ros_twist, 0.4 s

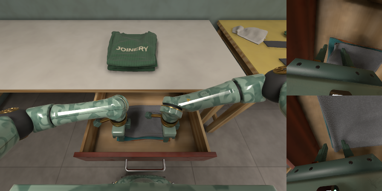R 348 -104 704, -16 0 -99, 99 -1 -16, 44. L 350 101 703, -16 1 -99, 99 1 -16, 44. Base. Head 0 55. Camera 169 0 1287, 57 0 -82, 0 -100 0

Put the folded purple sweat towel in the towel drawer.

right_twist: {linear: {x: 0.000, y: -0.003, z: 0.028}, angular: {x: 0.00, y: -0.02, z: 0.00}}
right_gripper: {position: 0.044}
left_twist: {linear: {x: -0.002, y: 0.003, z: 0.026}, angular: {x: 0.00, y: -0.02, z: 0.00}}
left_gripper: {position: 0.047}
cmd_vel: {linear: {x: 0.000, y: 0.000}, angular: {z: 0.000}}
head: {pan: 0.00, tilt: 0.00}
